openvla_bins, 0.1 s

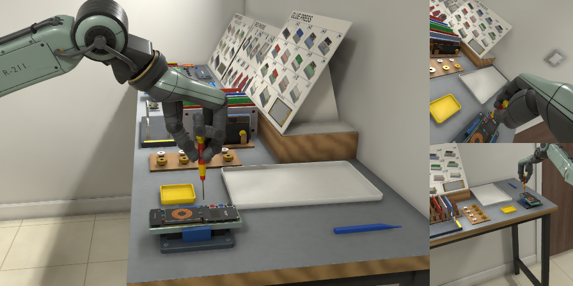R -26 13 749, 11 90 42, 90 -27 34, 1, tips 21 45 148, 31 66 150, 8 63 149, -14 51 70. Base. Camera 425, 0 -94 -35

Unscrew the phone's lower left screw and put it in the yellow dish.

128 128 128 128 146 134 0 128 128 128 128 128 128 128 128 128 128 128 128 128 128 128
